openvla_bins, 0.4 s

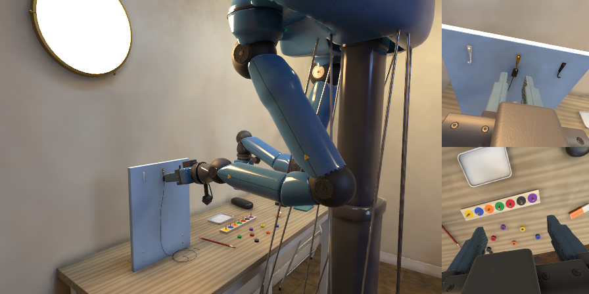R 109 181 1389, 0 99 12, 68 -8 73, 94. L -165 102 993, -75 15 65, 64 -9 76, 25. Camera 1323, 0 -99 -12

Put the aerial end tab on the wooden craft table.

128 128 128 128 128 128 255 109 134 145 136 127 137 67
